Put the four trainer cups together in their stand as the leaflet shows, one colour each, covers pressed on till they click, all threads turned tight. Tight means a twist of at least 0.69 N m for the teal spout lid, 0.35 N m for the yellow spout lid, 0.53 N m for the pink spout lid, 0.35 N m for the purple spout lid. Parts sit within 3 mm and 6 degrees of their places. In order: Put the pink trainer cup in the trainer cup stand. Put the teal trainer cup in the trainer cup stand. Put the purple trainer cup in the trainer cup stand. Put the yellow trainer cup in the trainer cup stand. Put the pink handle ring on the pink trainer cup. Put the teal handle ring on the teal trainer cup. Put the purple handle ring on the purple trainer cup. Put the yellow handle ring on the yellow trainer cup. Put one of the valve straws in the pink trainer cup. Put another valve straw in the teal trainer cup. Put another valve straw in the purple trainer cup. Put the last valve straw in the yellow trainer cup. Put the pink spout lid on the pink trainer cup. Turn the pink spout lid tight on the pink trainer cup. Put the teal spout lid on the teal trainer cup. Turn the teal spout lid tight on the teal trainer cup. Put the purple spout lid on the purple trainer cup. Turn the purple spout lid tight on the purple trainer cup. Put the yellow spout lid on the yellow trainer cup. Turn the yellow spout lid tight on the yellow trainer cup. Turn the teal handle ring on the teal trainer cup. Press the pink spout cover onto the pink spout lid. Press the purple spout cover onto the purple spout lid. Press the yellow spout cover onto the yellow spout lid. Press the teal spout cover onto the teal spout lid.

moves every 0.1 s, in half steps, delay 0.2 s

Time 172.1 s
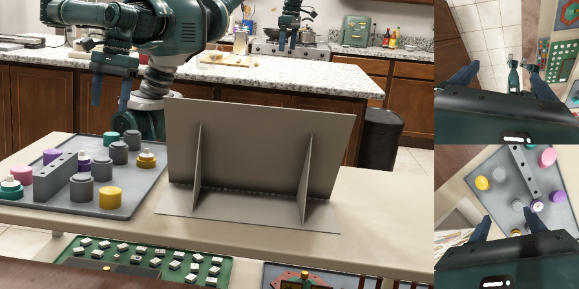C517 R439573542492598484410500544070e393522607 L575548739501600500452500412110e546484808

R408502446497494503500e493498507
R409500444494492503500e496500504
R409504444494492503500e503500497
R408506446496494502500e510506490
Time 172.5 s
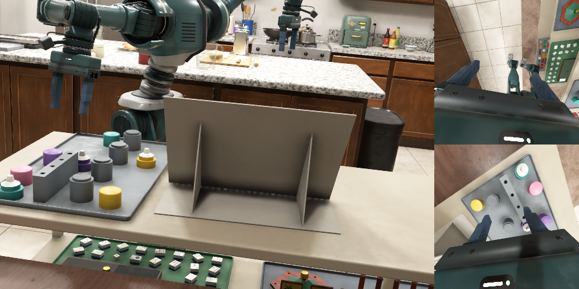C517 R418573529492598480408500539070e391521609 L575548739501600500452500412110e546484808

R412512447496496502500e517508485
R427536455496496502500e521510481
R444560463496496502500e523514478
R468582478e519518483
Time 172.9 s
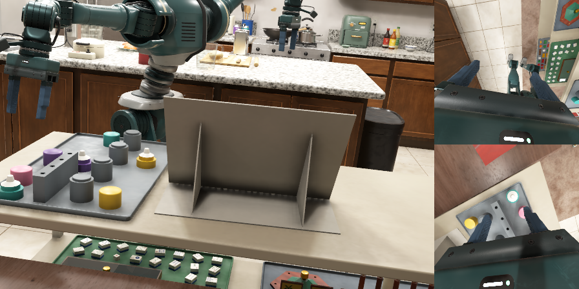C517 R399577518492597477406500535070e395523605 L575548739501600500452500412110e546484808

R491596492499498501500
R501590499499498501500
R501574501
R501548501
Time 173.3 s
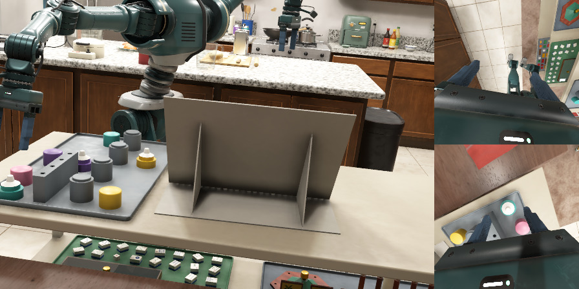C517 R395597515491597476406500534070e399526602 L575548739501600500452500412110e546484808

R501524499
R500508500
hold
hold
